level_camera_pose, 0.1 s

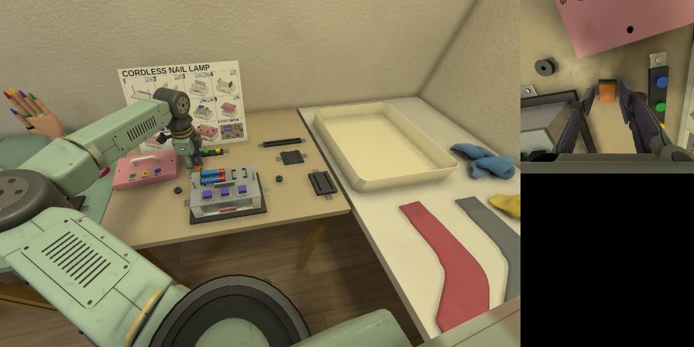R -233 520 493, 0 100 0, 0 0 100, 42. Base. Camera 546, 0 75 66, 100 0 0
R442630373500600500500500600042 B500500500

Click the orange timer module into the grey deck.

R442630373500600500500500600002
